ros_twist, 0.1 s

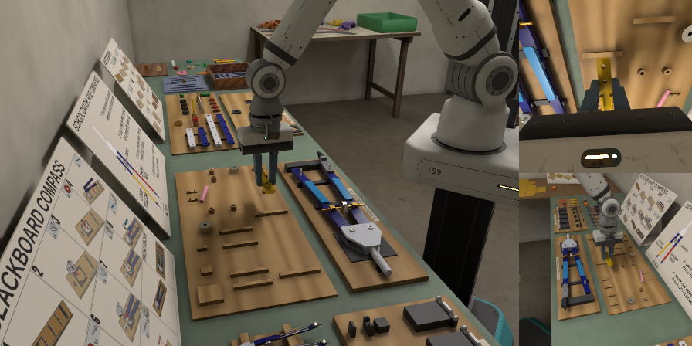R 424 -342 71, 1 0 -100, 74 -67 1, 19. Base. Camera 1147 132 511, -74 -50 -44, -55 83 -1

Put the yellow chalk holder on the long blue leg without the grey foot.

twist: {linear: {x: -0.219, y: -0.021, z: -0.007}, angular: {x: 0.00, y: 0.00, z: 0.00}}
gripper: {position: 0.000}
cmd_vel: {linear: {x: 0.000, y: 0.000}, angular: {z: 0.00}}
